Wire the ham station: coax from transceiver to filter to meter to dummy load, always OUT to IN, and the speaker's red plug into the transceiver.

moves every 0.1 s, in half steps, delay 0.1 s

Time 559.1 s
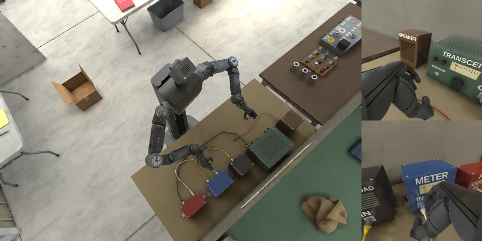C565 R518890342570571505507501400020t513517591i514562591m505536562r492534555l482533550e423829338 L593889427505571429400500493020t514483590i514438592m505464563r491466555l482467550e560850532

hold
hold
hold
L518508495503508499500t500497500i500503500
L545520494507516497500i500504499m500500499
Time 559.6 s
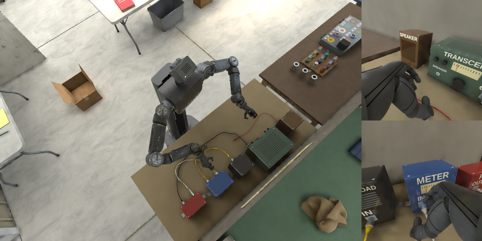C565 R518889343570571505507501400020t513517591i514562591m505536562r492534555l482533550e423829338 L593889428505571429400500494019t514483590i514438592m505464563r491466555l482467550e560851532

L573532496509528497500t501488497i502512496m500500498r500500498l500500498
L588534499511536495500t500499500i500502500m500500499r500499500l501500500
L592528507512540496500t501492498i501508497m500500499r500500499l500500499
L588518516512542496500t500505502i499495502m500500501r500500501l500500501
L575508529512542496500t500504501
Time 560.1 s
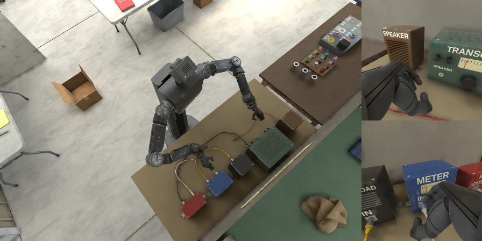C565 R518889343570571505507500400020t513517591i514562591m505536562r492534555l482533550e423829338 L610897427489576436402502518007t514475589i515447590m505464561r492466555l482467549e565847529

L561502541511540495500
L550498555512536493500
L538494565512536493500
L520494567512538496500
L503494567512540496500
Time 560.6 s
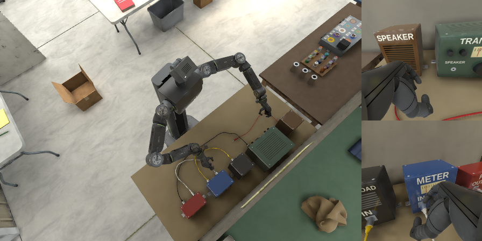C565 R518889343570571505507500400020t513517591i514562591m505536562r492534555l482533550e423829338 L622898438475582449412502547015t514480590i514441592m505464562r492466555l482467550e571835527

L492510558509536497500
L487530544507528497500
L486544524504518498500
L489546509
L493534503
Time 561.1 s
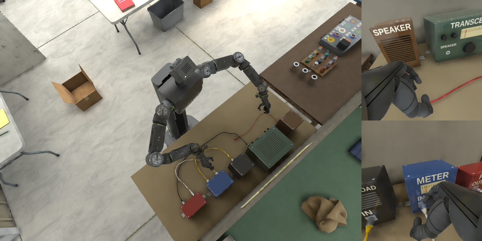C565 R518889343570571505507500400020t513517591i514562591m505536562r492534555l482533550e423829338 L620905449467586461424500565015t514480590i514441592m505464562r492466555l482467550e569837529

hold
hold
hold
L497498501
Le496512499
Le490524500
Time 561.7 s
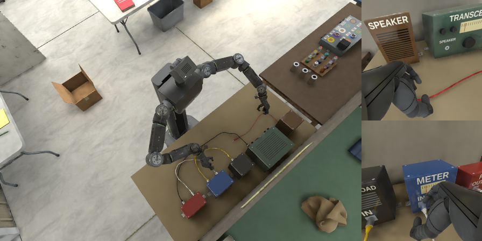C565 R518889343570571505507500400020t513517591i514562591m505536562r492534555l482533550e423829338 L620907449467586461424500565015t514480590i514441592m505464562r492466555l482467550e568839528

Le486536500
Le481542499
L497498501e479546498
Le477550494
Le475554490
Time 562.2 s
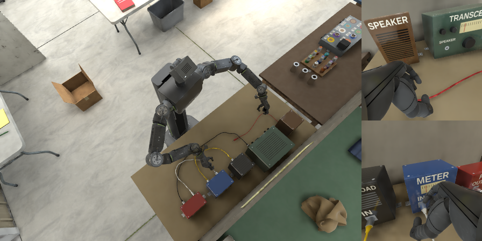C565 R518889343570571505507500400020t513517591i514562591m505536562r492534555l482533550e423829338 L620907449467586461424500565015t514480590i514441592m505464562r492466555l482467550e565846529

L497500501500500500500e471558485
L493510496e473558479
L485524487e479548478
L480536479
L479542478
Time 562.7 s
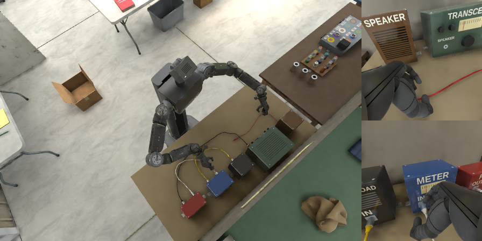C565 R518889343570571505507500400020t513517591i514562591m505536562r492534555l482533550e423829338 L619910447466586461424500566015t514480590i514441592m505464562r492466555l482467550e559858526

L482540480
L486534488
L487522501
L485510519
L479502539
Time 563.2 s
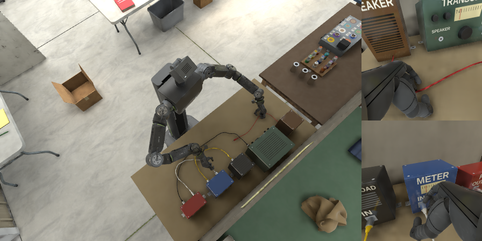C565 R518889343570571505507501400020t513517591i514562591m505536562r492534555l482533550e423829338 L615917445467586461424500565015t514480590i514441592m505464562r492466555l482467550e557862524

L473500554
L466498569
L460500581
L454500590
L453498591
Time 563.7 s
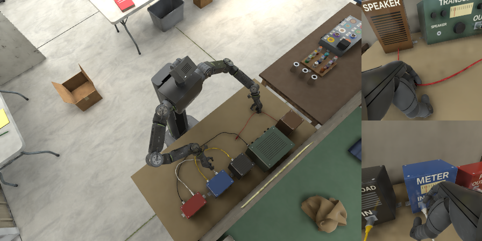C565 R518889343570571505507500400020t513517591i514562591m505536562r492534555l482533550e423829338 L609918459467586461424500565015t514480590i514441592m505464562r492466555l482467550e552859534

L456498583
L461502572i501506499
L470494552i501511497
L477480528i501516496
L483464500499498502500i501514496
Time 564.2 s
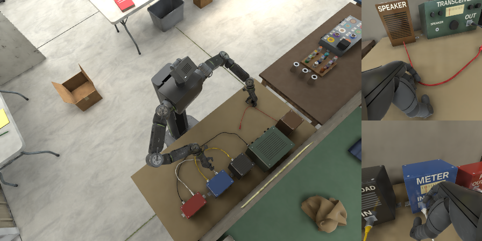C565 R518889343570571505507500400020t513517591i514562591m505536562r492534555l482533550e423829338 L601916475467586461424501565015t514480590i514441591m505464562r492466555l482467550e543850548

L484452477499494502500i500502500e515450517
L475450454499490502500i499497501e529434515
L464452435500484500500e545420504
L449462418499482502500e537450496
L440470404496480502500e501524488
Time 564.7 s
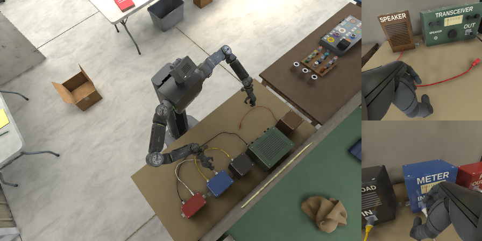C565 R519889343570571505507500400020t513517591i514562591m505536562r492534555l482533550e423829338 L595906464470586459419500559015t514480590i514442591m505464562r492466555l482467550e550837551

L440476399493478503500e464600478
L445484400494476501500e446634461
L452494410497478501500
L460502420497480501500
L468512437498484499500
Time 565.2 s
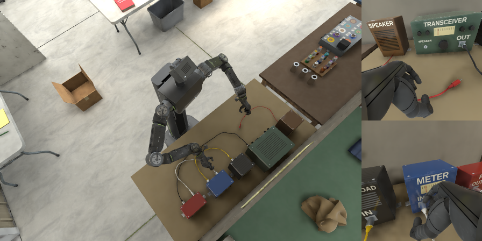C565 R518889343570571505507500400020t513517591i514562591m505536562r492534555l482533550e423829338 L583904443476584452411500545015t514480590i514442591m505464562r492466555l482467550e540861542

L476522460498490499500
L486522478
hold
hold
hold
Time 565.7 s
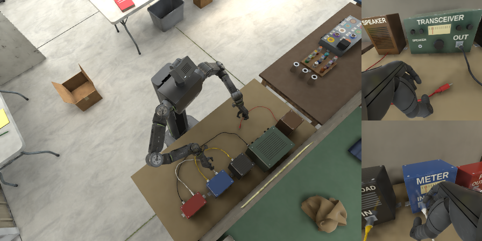C565 R518889343570571505507500400020t513517591i514562591m505536562r492534555l482533550e423829338 L580907437478584450409500541015t514480590i514442591m505464562r492466555l482467550e536869537

hold
L495502487500494500500t500498500
L490504469499488502500t500493498i501507498m500500499r500500499l500500499
L485510454499486502500t500498500i500502500m500500501r500500501l501500500
L484516448500488500500t501495498i501505498m500499500r500500499
L484526456500492500500t502486494i503512494m500500498r500500498l500500498
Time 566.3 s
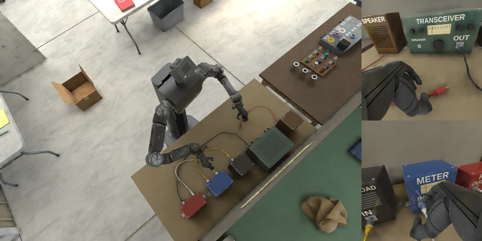C565 R518889343570571505507500400020t513517591i514562591m505536562r492534555l482533550e423829338 L579908432480584449407500536009t514476590i515445590m505464562r492466555l482467550e533874532

L486532467t500501500i500501500m500499500r500500501l500500501
L490534479t500495499i500506499m500500499r500500499l500500499
L493532486500500500500t499508504i497492504m500500502r500500501l500500501
L496526492
L496520495i499494502m500500501r500500501
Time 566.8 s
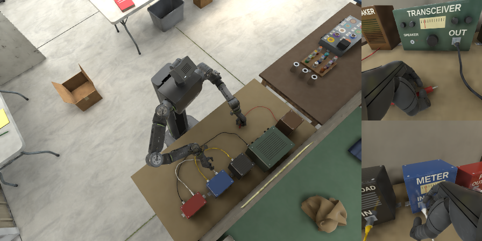C565 R518889343570571505507500400020t513517591i514562591m505536562r492534555l482533550e423829338 L577915424482584448405500532001t515471588i516451589m505463561r492466554l482467549e529881523

L498512499
hold
hold
hold
Lt500498500i500502500
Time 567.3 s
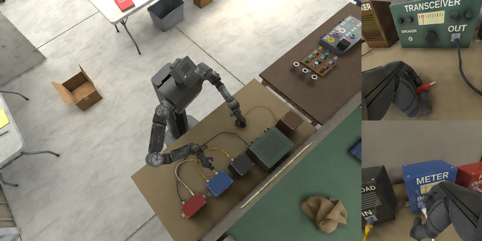C565 R518889343570571505507500400020t513517591i514562591m505536562r492534555l482533550e423829338 L576918424482584448405500533009t515476590i515445591m505463562r492466555l482467550e529882522

Lt500495500i501504500
hold
Li501504500
Li500504500
Lt499504500i500504500
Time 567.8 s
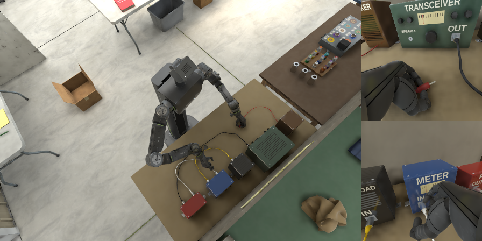C565 R518889343570571505507501400020t513517591i514562591m505536562r492534555l482533550e423829338 L576918424482584449405500533003t515472591i516450592m505463562r492466555l482467550e529882522

Lt500501499i500501499
Lt500495497i501505497m500500498r500500498l500500499
Lt501490495i502509494m500500497l501500498
Lt501489495i502510494r500500497
Lt501492497i501508497m500500497l501499498
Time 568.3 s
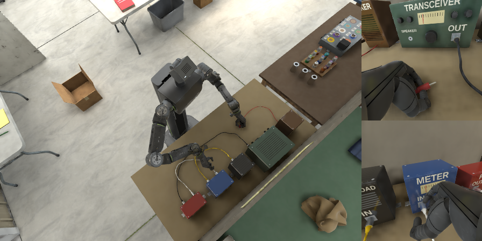C565 R518889343570571505507501400020t513517591i514562591m505536562r492534555l482533550e423829338 L576918424482584449405500533001t515472589i516452590m505463560r492466554l482467548e529882522

Li500507498r500500498l501500498
Lt501494498i500505498m500500497r500500498l500500498
Lt500496499i500504498r500500498l500500498
Li501504498m500500498r500500498l500500498
Lm500500498r500500498
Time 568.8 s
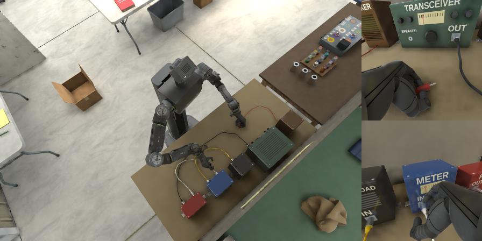C565 R518889343570571505507501400020t513517591i514562591m505536562r492534555l482533550e423829338 L576918424482584448405500533001t515472590i515452591m505463556r492466550l482467545e529882522

L499498502m500500498r500499498l500499498
L499488502m500500498
L502476501500498500500
L504460501501494503500
L507448500501490506500m500499499r500499499l500499499
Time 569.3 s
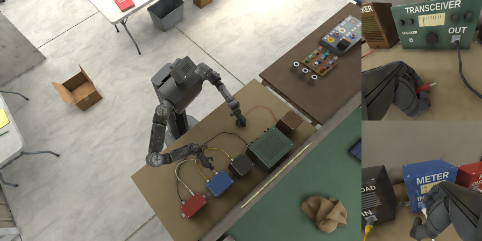C565 R518889343570571505507501400020t513517591i514562591m505536562r492534555l482533550e423829338 L577914424482584449405499531002t514472590i516452591m505463553r492466548l482466543e529882522

L512446501502486511500
L517448500503480514500
L523454498505476518500e524504468
L526460498505472518500
L530464499505468521500
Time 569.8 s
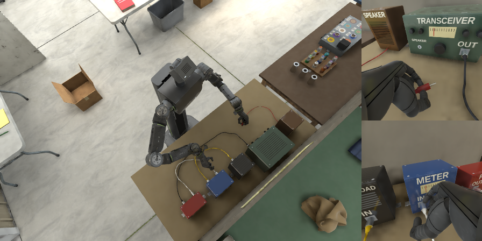C565 R518889343570571505507500400020t513517591i514562591m505536562r492534555l482533550e423829338 L580904423481583448402489518002t514472590i516452591m505462552r492465547l482465543e532882518

L530470499506466523500e535500456
L533474498505466525500e557482469
L534478496505466525500e599446500
L536482497503464524500t502495498r499499499e617418516
L537488503503462524500t502493497i501506497e611408517
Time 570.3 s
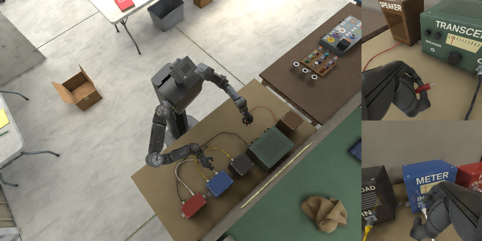C565 R518889343570571505507501400020t513517591i514562591m505536562r492534555l482533550e423829338 L587898422480582446405471492002t514472590i516452591m505462552r492465547l482465543e543879511

L537494506502462526500t502492496i501507496e588420506
L538496504499464526500t501491496i501509495e565438496
L538500501498464525500t501490495i502510494e545458487
L539506500496464524500t501489495i502511494e530472481
L541514494496464524500t501491496i501509495e522482474
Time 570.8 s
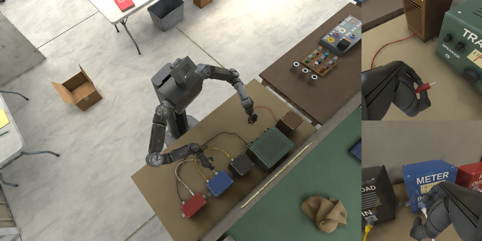C565 R518889343570571505507500400020t513517591i514562591m505536562r492534555l482533550e423829338 L597898422481577440420452463001t515471589i518453591m505462552r491464547l482465542e563862512

L543520486494466523500t502492497i499508496e521486466
L546528475494470520500t502491496i500509495e522486457
L546534468495474518500t502490495i502510494e524484451
L543536464497480512500t502489494e523484448
L538532465497486508500t502487494i502512493e518486449
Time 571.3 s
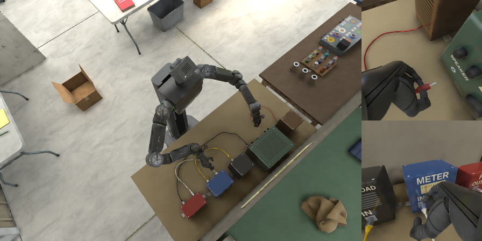C565 R518889343570571505507500400020t513517591i514562591m505536562r492534555l482533550e423829338 L607904417483572433438440450001t515471590i517452591m505462552r491464547l482465542e567859505

L529526471498490503500e511492455
L520520477498494503500
L511512488
Lt502490496i502511494
Lt501494498i501507496
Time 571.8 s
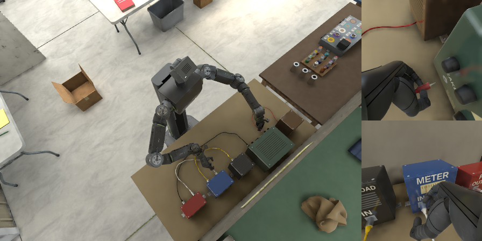C565 R518889343570571505507501400020t513517591i514562591m505536562r492534555l482533550e423829338 L612909411484571431443437448001t515471590i516452591m505462552r491464547l482465542e569858495

Lt501495498i501506497
hold
hold
hold
L502500497
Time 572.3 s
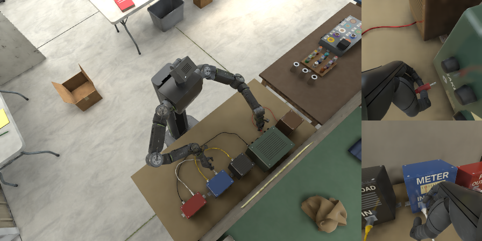C565 R518889343570571505507501400020t513517591i514562591m505536562r492534555l482533550e423829338 L612909411485571431443437448002t515472590i516452592m505462552r491464547l482465542e569858495

L506500492502502501500
L509500490503504502500
L509498490503506502500
L508500491
L506498492
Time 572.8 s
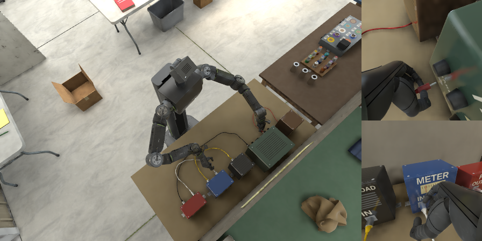C565 R518889343570571505507501400020t513517591i514562591m505536562r492534555l482533550e423829338 L614909409482572433442437448002t515472590i516452592m505462552r491464547l482465542e570857491

L506498492
L506498492
L504498493
L503498495
hold
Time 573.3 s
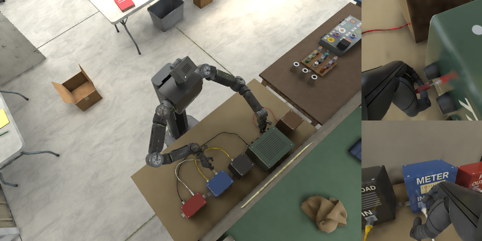C565 R518889343570571505507501400020t513517591i514562591m505536562r492534555l482533550e423829338 L616909407482572433442437448002t515472590i516452592m505462552r491464547l482465542e570857488

hold
Lt502493497i501507496
Lt502492497i501509495
Lt502490496i501510494
L500500500t502486493i502513492m500500501l500500501
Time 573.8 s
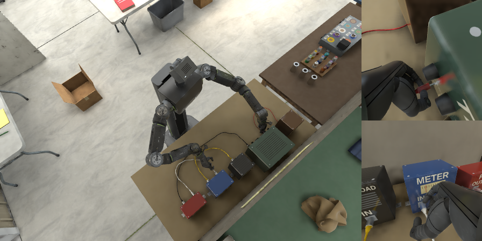C565 R518889343570571505507500400020t513517591i514562591m505536562r492534555l482533550e423829338 L616909407482572433442437448002t515472590i515452591m505462552r491464547l482465542e570857488

L501500498t504478487i505520485r500500501
L502498497t505473480i507524478
L503498495502498501500i506525477
L504498493503494502500t505473479
L505496489505492503500m500500499r500500499
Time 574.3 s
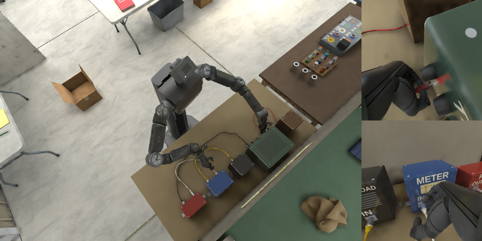C565 R518889343570571505507500400020t513517591i514562591m505536562r492534555l482533550e423829338 L616909406482572433443437447000t515470590i516453591m505462553r491464548l481465543e570857486

L503496488505492503500l500500499e506486473
L506494487505492503500e509480470
L507494486505492503500e509480470
L510494485505492503500t507475481
L510496482503494502500
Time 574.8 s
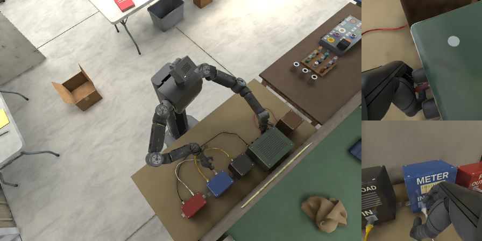C565 R518889344570571505507500400020t513517591i514562591m505536562r492534555l482533550e423829338 L617909404484574435448438441000t513468589i515451591m505462552r491464547l481465542e571854483

L508494484503496502500
L508494484502496501500t507475480l501500500e503484473
Le506482480
L508496488
L503498495495504497500
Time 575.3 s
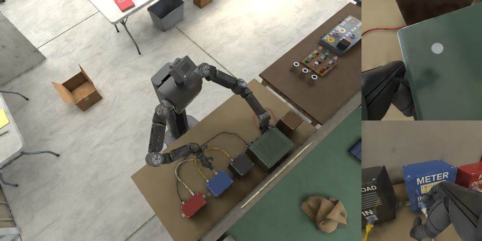C565 R518889344570571505507500400020t513517591i514562591m505536562r492534555l482533550e423829338 L618909403485575436452438438000t508467588i515450591m505462552r491464547l482465542e571852479

L502500501490508491500
L499502504488510489500
L497502508488510489500
hold
hold
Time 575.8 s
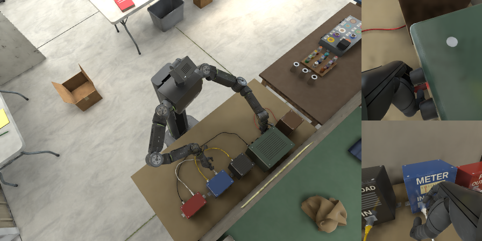C565 R518889343570571505507501400020t513517591i514562591m505536562r492534555l482533550e423829338 L618909403487571431444437446000t511467589i515451591m505462552r491464547l482465542e572853485

hold
L501500503498500499500
hold
hold
L499500504t506481487i505522485
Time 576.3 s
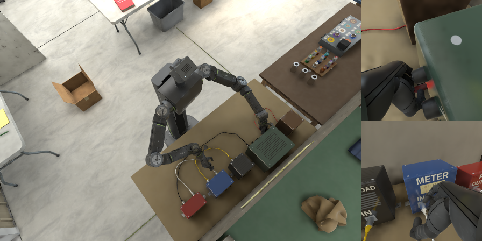C565 R518889343570571505507501400020t513517591i514562591m505536562r492534555l482533550e423829338 L618909403487571431444437446000t511467589i515451591m505462552r491464547l482465542e572854486

Lt502493496i502509496
Lt500501500i500500501
Li500499500
Lt500501499i499498499
Lt500501499i499498499
Lt501506501i499495500m500500502r500501501l500501501
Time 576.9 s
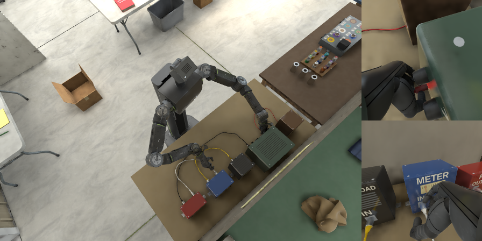C565 R518889343570571505507501400020t513517591i514562591m505536562r492534555l482533550e423829338 L618909404487571431444437446003t510471589i515449591m505462552r491464547l482465542e572854486

Lt502512502i499489500m500501505r500502503
L499498502t502517501i498485500r500501505l500502504
Lt501514502m500500505r500501504
Lt501507500m500500505l501501505
Lr500500502
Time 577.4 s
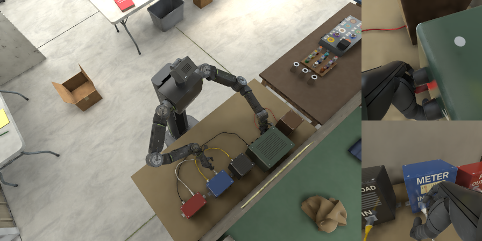C565 R518889343570571505507501400020t513517591i514562591m505536562r492534555l482533550e423829338 L618909404487571431444437446028t512489591i513433591m505463559r491466552l482467547e572854486

Lm500500503l501500503
Lr500500502
L498498503m500500502r500500502
L493492507
L487482515r500500501
L480472523r500500501
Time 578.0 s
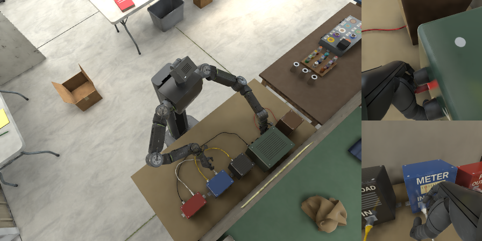C565 R518889343570571505507501400020t513517591i514562591m505536562r492534555l482533550e423829338 L618909404487571431444437446028t513489591i513432591m505463563r491466555l482467550e572854487

L474464531e508486542
L467458538e509482552
L463454545e510472560
L457448553e513458569
L452444560e515444575
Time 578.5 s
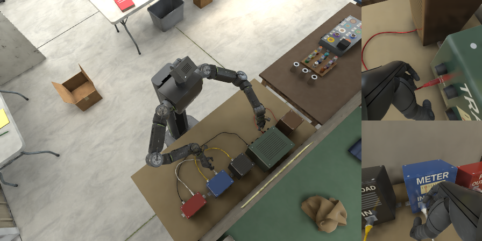C565 R518889343570571505507500400020t513517591i514562591m505536562r492534555l482533550e423829338 L612901411488571431444437446028t513489591i513432591m505463563r492466555l482467550e573850498

L449442562e507448575
L449446562e499458569
L454454554e495466557
L465464541
L479478524
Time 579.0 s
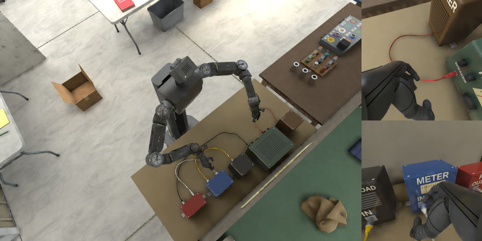C565 R518889343570571505507500400020t513517591i514562591m505536562r492534555l482533550e423829338 L601888425488571431444437446028t513489591i513432591m505463563r492466555l482467550e574839516

hold
L497496505
hold
hold
R484486506
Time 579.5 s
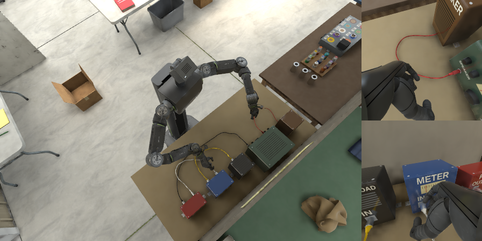C565 R518889343570571505507501400020t513517591i514562591m505536562r492534555l482533550e423829338 L599887427487571431444437446028t513489591i513432591m505463563r492466555l482467550e574838518

R469472510
R451458515
R442450518
R439448519
R443452520
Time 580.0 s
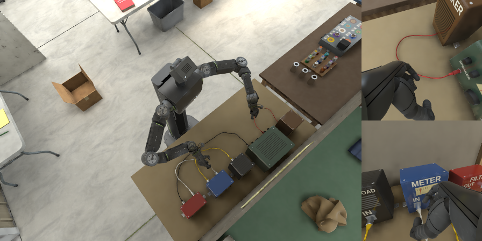C565 R510882346570571505507500400020t513517591i514562591m505536562r492534555l482533550e411825340 L599886427487571431444437446028t513489591i513432591m505463563r492466555l482467550e574838518

R451460515
R463468511
R478480507
hold
hold
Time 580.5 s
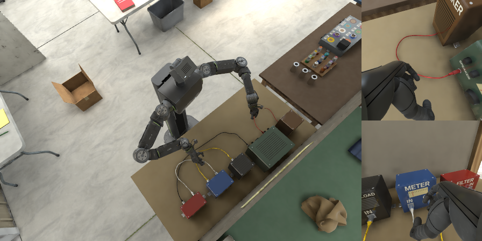C565 R501875348570571505507500400020t513517591i514562591m505536562r492534555l482533550e402822344 L599886427487571431444437446028t513489591i513432591m505463563r492466555l482467550e574838518

hold
hold
hold
hold
hold
